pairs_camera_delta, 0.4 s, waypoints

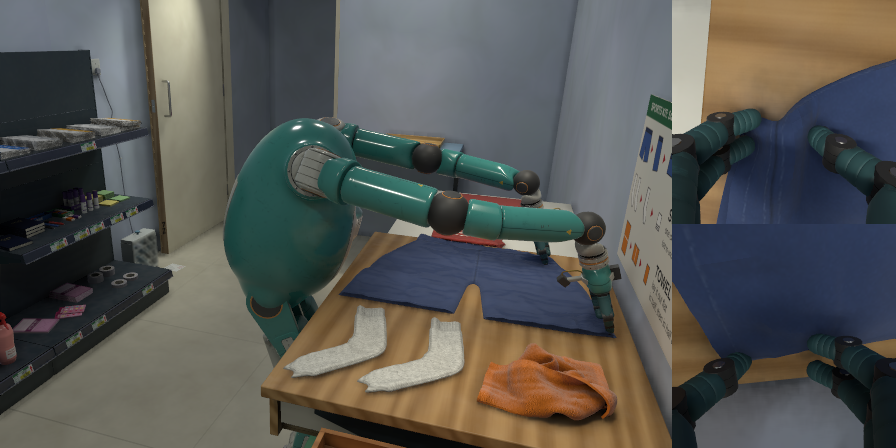R 616 217 1237, 34 89 32, 25 -41 88, 41, tips 0 -33 146, 12 25 146, -12 25 146. L 611 93 1595, 33 89 31, -25 40 -88, 37, tips 0 27 145, 12 -25 147, -12 -30 147. Base. Camera 1476, 3 -94 -33

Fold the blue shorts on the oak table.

R: position x=+2 y=+1 z=+9 rotation rx=+2.5 ry=-0.4 rz=-0.8 grip=-12 thumb thumb_x=+0 thumb_y=+5 thumb_z=-1 index index_x=+0 index_y=-6 index_z=+0 middle middle_x=+0 middle_y=-6 middle_z=+0 | L: position x=-1 y=+4 z=-4 rotation rx=+1.8 ry=-0.4 rz=-0.9 grip=-15 thumb thumb_x=+0 thumb_y=-8 thumb_z=+0 index index_x=+0 index_y=+8 index_z=+0 middle middle_x=+0 middle_y=+8 middle_z=+0 | base forward=+0 left=+0 turn_left=+0.0
